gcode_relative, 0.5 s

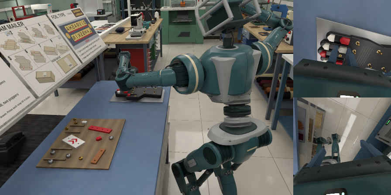R 312 -310 322, 0 0 -100, 0 -100 0, 110. L 564 304 49, -1 0 -100, -56 -83 0, 26. Base. Camera -787 800 646, 82 -38 -43, -44 -90 -5

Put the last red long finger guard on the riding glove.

T2 G91 G1 X0.2 Y0.1 Z8.0 A0.2 B-0.1 C-0.2 S30.8
